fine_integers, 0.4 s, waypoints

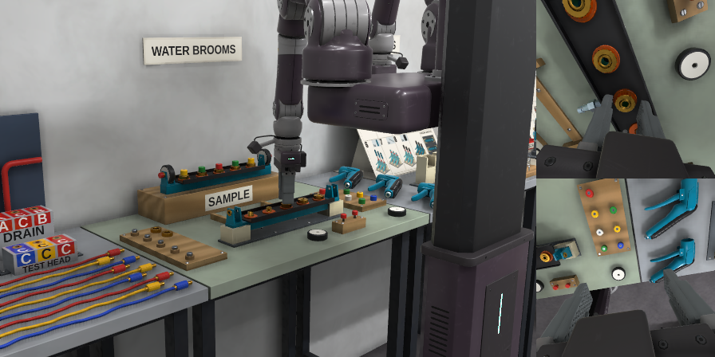R 377 -357 1076, 0 0 -100, 0 -100 0, 94. L 384 -5 882, 1 1 -100, -84 54 0, 34. Base. Camera -739 1107 1298, 71 -66 -23, -68 -73 0
37691,-35706,107564,-31403,-3,38,9400,38402,-499,88215,-15001,27476,13,3361,0,0,0

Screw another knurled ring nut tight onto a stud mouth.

37665,-35671,107591,-31414,-3,16,9400,40833,5501,89746,-20909,23344,-110,3761,-28,32,2
